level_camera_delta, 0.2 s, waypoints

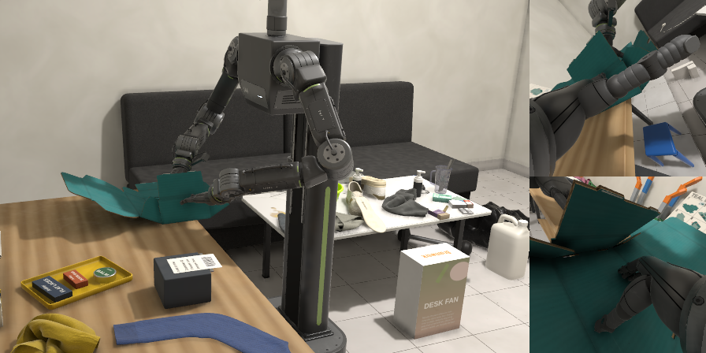R -250 704 1865, 22 95 -24, -59 -7 -81, 81, tips 13 -12 102, 18 89 104, 4 88 106, -11 91 102, -24 88 86. L -156 695 1719, -15 97 17, 67 23 -71, 81, tips 102 -1 26, 24 -126 73, 4 -129 86, -15 -122 82, -33 -103 71. Base. Camera 1499, 1 31 95, 100 -3 0

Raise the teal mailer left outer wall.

R502511500500501499493t501506501i500500500m497496501r499498500 L492500514494501494500t500500500i498504505m499494492r499500500l500500500 B500500500
